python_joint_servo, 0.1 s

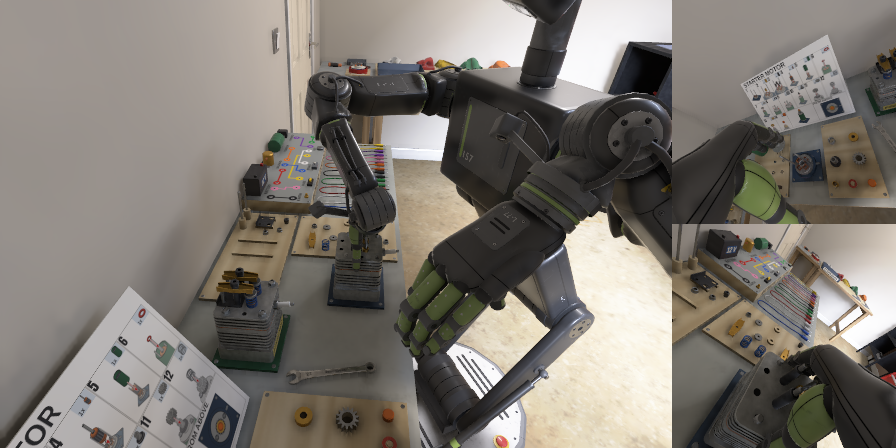R joints 94 3 -113 97 108 -106 -154, 336 -64 109, 0 -10 -100, -40 -91 9, 96, tips 15 -9 124, 20 106 124, 3 103 126, -12 104 122, -28 97 106. L joints 54 71 -16 123 76 -102 38, 405 344 339, 0 0 -100, -100 0 0, 96, tips 15 12 123, 21 -106 124, 4 -106 125, -13 -107 122, -28 -104 102. Torso joints 445. Base. Camera 629 574 652, -29 -77 -56, -94 34 2
right.servo_j([1.644, 0.047, -1.975, 1.694, 1.888, -1.842, -2.679])
right.gripper.move(0.096)
right.move_thumb(0.015, -0.009, 0.124)
right.move_index(0.020, 0.106, 0.124)
right.move_middle(0.003, 0.103, 0.126)
right.move_ring(-0.012, 0.104, 0.122)
right.move_little(-0.028, 0.097, 0.106)
left.servo_j([0.950, 1.233, -0.274, 2.155, 1.324, -1.784, 0.655])
left.gripper.move(0.096)
left.move_thumb(0.015, 0.012, 0.123)
left.move_index(0.021, -0.106, 0.124)
left.move_middle(0.004, -0.106, 0.125)
left.move_ring(-0.013, -0.107, 0.122)
left.move_little(-0.028, -0.104, 0.102)
torso.move(0.445)
base.move(0.000, 0.000, 0.000)

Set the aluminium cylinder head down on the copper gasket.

right.servo_j([1.645, 0.049, -1.974, 1.694, 1.888, -1.842, -2.681])
right.move_thumb(0.015, -0.011, 0.123)
right.move_index(0.020, 0.108, 0.123)
right.move_middle(0.004, 0.105, 0.125)
right.move_ring(-0.012, 0.106, 0.121)
right.move_little(-0.028, 0.099, 0.105)
left.servo_j([0.950, 1.232, -0.275, 2.154, 1.323, -1.784, 0.654])
